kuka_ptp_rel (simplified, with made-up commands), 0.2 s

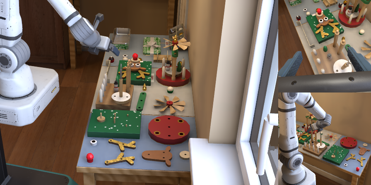R joints 1 -1 140 -115 -53 -128, 395 153 241, 15 72 -68, 98 -19 3, 95. Torso joints 437. Camera 940 -1465 1052, -21 84 -51, 97 25 2

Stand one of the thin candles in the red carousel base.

PTP_REL {A1 -3.74, A2 5.65, A3 0.89, A4 -0.02, A5 2.84, A6 -7.48}
GRIP(59.6)
